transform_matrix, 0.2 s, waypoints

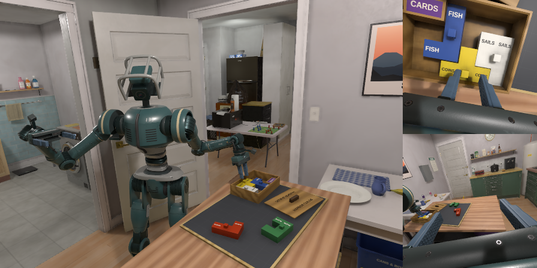R 441 -192 428, 17 98 -7, 98 -17 3, 110. L -49 518 95, 10 20 -98, 88 -48 -1, 36. Base. Camera 1217 635 685, -93 -26 -26, -26 97 -5
right matrix: -0.019 0.985 0.172 0.441 0.074 -0.170 0.983 -0.192 0.997 0.032 -0.070 0.428; gripper: 0.110
left matrix: 0.469 0.877 0.100 -0.049 0.855 -0.480 0.195 0.518 0.219 -0.006 -0.976 0.095; gripper: 0.036
base: 0.000 0.000 0.000

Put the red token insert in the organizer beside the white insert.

right matrix: -0.019 0.985 0.172 0.442 0.074 -0.170 0.983 -0.192 0.997 0.031 -0.070 0.428
left matrix: 0.592 0.793 0.140 -0.003 0.772 -0.609 0.185 0.515 0.232 -0.002 -0.973 0.114
